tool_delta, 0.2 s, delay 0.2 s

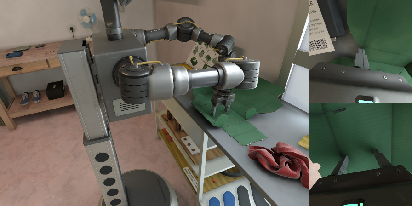R 318 638 890, -4 99 11, 94 0 34, 77. L 410 581 1046, 18 98 7, 33 1 -95, 0. Base. Camera 654, -4 53 85, 100 7 0

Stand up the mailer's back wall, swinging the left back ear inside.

R498501512500500501501 L455501483500519501500 B500500500
